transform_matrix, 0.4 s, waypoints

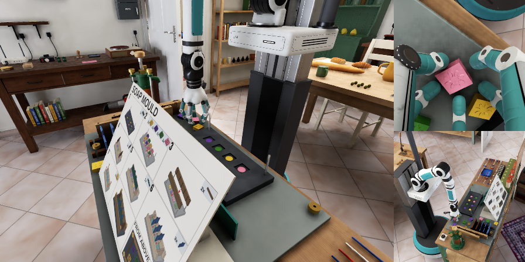R 393 -5 32, -5 -1 -100, 32 95 -3, 52, tips 0 -34 146, 32 -10 146, 20 27 147, -20 27 147, -32 -10 146. Base. Camera 782 674 441, -43 -74 -52, -86 50 0
matrix: -0.945 0.322 -0.053 0.393 0.323 0.946 -0.010 -0.005 0.047 -0.027 -0.999 0.032; gripper: 0.052; thumb: 0.000 -0.034 0.146; index: 0.032 -0.010 0.146; middle: 0.020 0.027 0.147; ring: -0.020 0.027 0.147; little: -0.032 -0.010 0.146
base: 0.000 0.000 0.000

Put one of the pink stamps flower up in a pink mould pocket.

matrix: -0.945 0.322 -0.054 0.393 0.323 0.946 -0.010 -0.005 0.048 -0.027 -0.999 0.032; gripper: 0.033; thumb: 0.000 -0.023 0.146; index: 0.022 -0.007 0.146; middle: 0.013 0.017 0.146; ring: -0.014 0.019 0.147; little: -0.022 -0.007 0.146
